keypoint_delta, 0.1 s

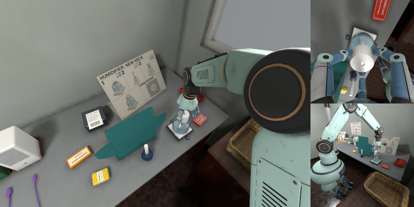R 149 570 398, 0 100 -1, 39 -1 -92, 58, tips 0 -36 146, 32 18 147, -32 19 146. Base. Head 17 50. Camera 720, 0 77 64, 100 0 0

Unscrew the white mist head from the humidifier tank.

R500501500505500483495500517t500504500i496497500m502499500
